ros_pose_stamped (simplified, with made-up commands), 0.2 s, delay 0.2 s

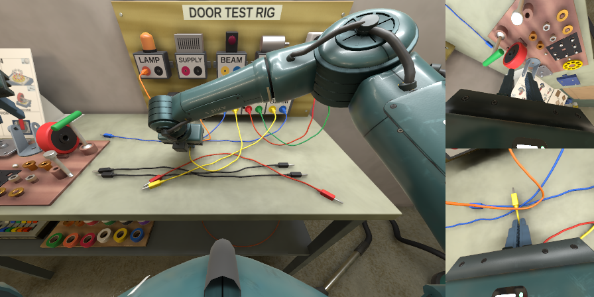R 509 106 20, 58 -4 -82, -7 -100 0, 3. L 411 467 180, 46 33 -82, -59 81 0, 24. Base. Head 0 40. Camera 114 0 333, 77 0 -64, 0 -100 0
right_pose: {position: {x: 0.5089, y: 0.1063, z: 0.0203}, orientation: {x: 0.952, y: -0.033, z: 0.303, w: 0.010}}
right_gripper: {position: 0.0026}
left_pose: {position: {x: 0.4105, y: 0.4672, z: 0.1798}, orientation: {x: -0.295, y: 0.908, z: 0.091, w: 0.282}}
left_gripper: {position: 0.0243}
base: {forward: 0.0000, left: 0.0000, turn_left: 0.000}
head: {pan: -0.001, tilt: 0.698}

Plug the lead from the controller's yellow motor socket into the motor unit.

right_pose: {position: {x: 0.4825, y: 0.1383, z: 0.0300}, orientation: {x: 0.953, y: -0.007, z: 0.303, w: 0.004}}
right_gripper: {position: 0.0003}
left_pose: {position: {x: 0.4107, y: 0.4669, z: 0.1799}, orientation: {x: -0.295, y: 0.908, z: 0.091, w: 0.282}}
base: {forward: 0.0002, left: -0.0001, turn_left: 0.000}
head: {pan: -0.003, tilt: 0.697}
